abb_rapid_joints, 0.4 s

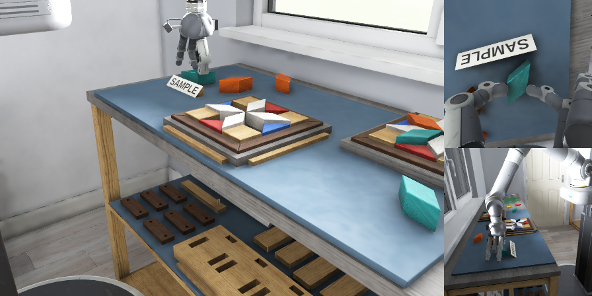R joints -18 55 1 91 -11 39 -63, 622 186 53, 0 0 -100, 31 95 0, 33, tips 0 -31 158, 30 116 164, 0 25 160, -30 117 163. Torso joints 859. Base. Camera -117 -844 375, 57 71 -42, 78 -63 0
MoveAbsJ [-17.7,54.8,0.8,91.5,-11.1,38.8,-62.7], vmax, fine, tool0;
g_MoveTo 32.6;
Set_thumb [0.0,-30.5,158.2];
Set_index [30.3,115.8,164.5];
Set_middle [0.0,25.4,159.9];
Set_ring [-30.3,117.2,163.4];
Set_torso [858.7];
Set_base [0.0,0.0,0.0];

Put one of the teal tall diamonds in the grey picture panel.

MoveAbsJ [-14.9,46.7,1.6,98.0,-12.3,40.6,-66.1], vmax, fine, tool0;
g_MoveTo 17.3;
Set_thumb [0.0,-25.0,156.2];
Set_index [30.3,107.1,170.3];
Set_middle [0.0,18.9,157.9];
Set_ring [-30.3,106.3,170.6];
